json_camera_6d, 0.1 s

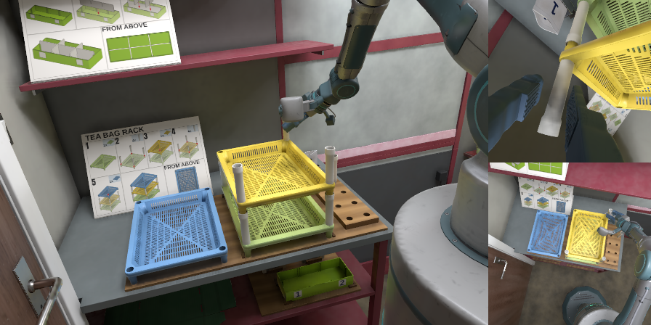R 147 -121 1102, -54 43 72, -60 40 -69, 34. Base. Camera 612, -10 -90 -42
{"arm": {"position": [0.147, -0.121, 1.102], "rotation": [0.590, 0.807, -0.040, -0.597, 0.402, -0.695], "gripper": 0.034}, "base": [0.000, 0.000, 0.000]}

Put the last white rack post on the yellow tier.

{"arm": {"position": [0.178, -0.110, 1.092], "rotation": [0.583, 0.811, -0.049, -0.611, 0.397, -0.685], "gripper": 0.034}, "base": [0.000, 0.000, 0.000]}
